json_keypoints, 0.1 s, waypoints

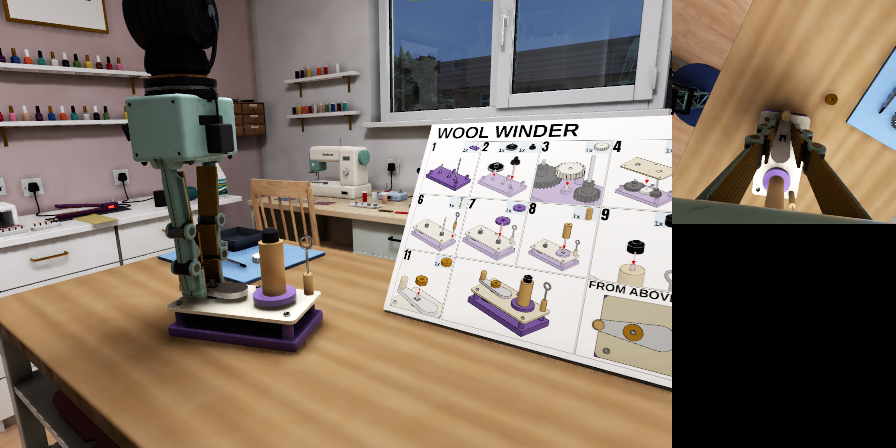R 614 163 74, 0 0 -100, 98 20 0, 30. Base. Camera 208 -296 270, 84 49 -22, 50 -87 -4
{"arm": {"points": [614.0, 162.7, 193.6, 589.3, 157.7, 73.7, 638.1, 167.6, 73.6]}, "base": [0.0, 0.0, 0.000]}

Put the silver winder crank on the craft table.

{"arm": {"points": [614.2, 162.8, 208.6, 603.9, 160.7, 88.7, 623.5, 164.7, 88.6]}, "base": [-0.6, 0.2, 0.000]}
